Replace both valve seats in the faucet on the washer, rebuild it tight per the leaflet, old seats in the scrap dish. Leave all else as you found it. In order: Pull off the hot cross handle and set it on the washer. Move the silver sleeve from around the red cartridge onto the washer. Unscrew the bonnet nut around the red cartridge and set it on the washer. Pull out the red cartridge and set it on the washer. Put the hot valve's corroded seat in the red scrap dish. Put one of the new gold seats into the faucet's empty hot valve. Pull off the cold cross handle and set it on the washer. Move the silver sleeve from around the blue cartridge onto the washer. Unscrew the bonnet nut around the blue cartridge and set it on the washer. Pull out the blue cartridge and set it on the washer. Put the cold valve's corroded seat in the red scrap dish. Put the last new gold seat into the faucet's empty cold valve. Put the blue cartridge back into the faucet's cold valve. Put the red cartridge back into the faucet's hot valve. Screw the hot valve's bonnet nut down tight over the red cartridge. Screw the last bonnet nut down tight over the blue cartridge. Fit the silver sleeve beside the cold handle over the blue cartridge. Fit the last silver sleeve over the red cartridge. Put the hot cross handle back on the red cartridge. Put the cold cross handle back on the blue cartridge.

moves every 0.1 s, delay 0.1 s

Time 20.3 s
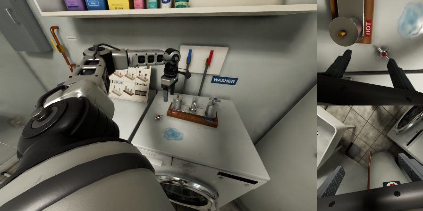C538 R609519210500600500442500581110e576484149 L516585377500600500449500414074e448528345 E555538

L533497519500506500500
L523500514501506500500
L512502508501505499500
L504501503
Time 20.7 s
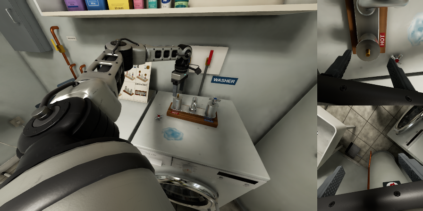C538 R609519210500600500442500581110e576484149 L528583384500600500442499419074e465524347 E555538

hold
hold
hold
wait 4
L499513501
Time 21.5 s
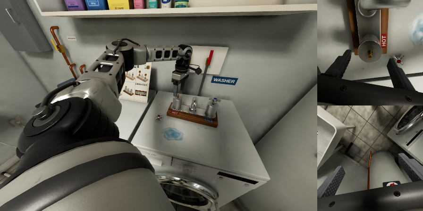C538 R609519210500600500442500581110e576484149 L528583384500600500441500419074e466525347 E555538

L499525501
L500530501
L501529500
L500521500
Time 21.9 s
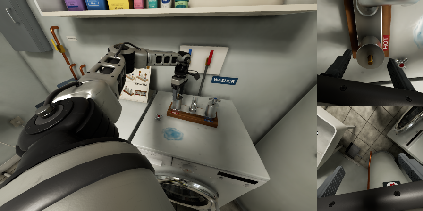C538 R609519210500600500442500581110e576484149 L528592385500600500441500419074e467528348 E555538

L500511500
L500504500
hold
hold
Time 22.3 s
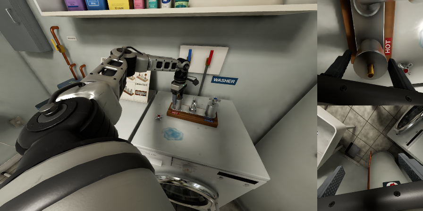C538 R609519210500600500442500581110e576484149 L528598385500600500441500419074e467530348 E555538

L500500500500500500460
L500500500500500500460
L500500500500500500460
L500500500500500500490
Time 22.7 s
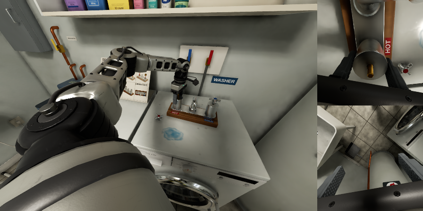C538 R609519210500600500442500581110e576484149 L528598385500600500441500419057e467530348 E555538

L500500500500500500490
L500500500500500500490
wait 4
L500491500
L500481500
L500470500
L500462500
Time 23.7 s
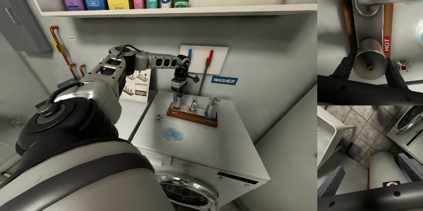C538 R609519210500600500442500581110e576484149 L528593385500600500441500419057e467529348 E555538

L500455500
L497454500500501501500e500481497
L484467503500503501500e489488497
L469485507500505500500e476499498
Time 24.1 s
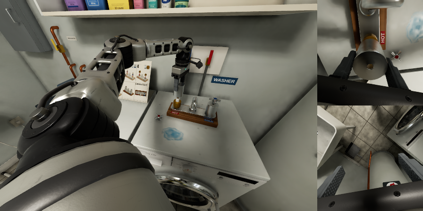C538 R609519210500600500442500581110e576484149 L527574385500600500440500420057e466522347 E555538

L461507509499506500500
L461523509499507500500
L466534507500507500500
L472539506500506500500
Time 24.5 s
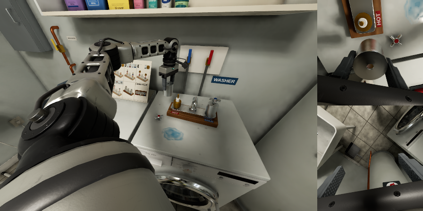C538 R609518210500600500442500581110e576484149 L511579388500600500432500426057e454525346 E555538

L478543505500506500500
L483545504500506500500
L490541502500507500500
L495534501501506500500
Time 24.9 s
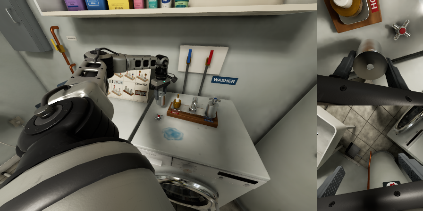C538 R609518210500600500442500581110e576484149 L502598390500600499426500433057e447531345 E555538

L499526500501503500500
L500519500500501500500
L500512500
L500507500
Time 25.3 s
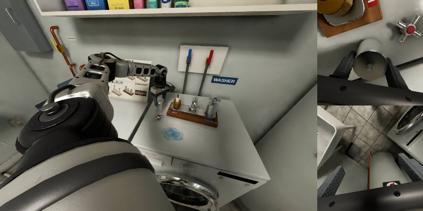C538 R609519210500600500442500581110e576484149 L501609391500600500423500437057e448534345 E555538

L500503500
hold
L500501500
hold
L500501500500500500515
hold
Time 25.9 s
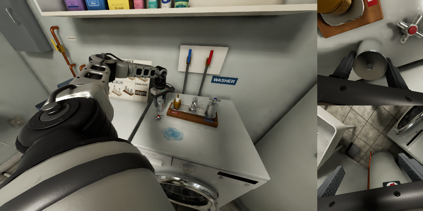C538 R609519210500600500442500581110e576484149 L501610391500600500423500437057e448534345 E555538

hold
hold
L501498500
L501490500
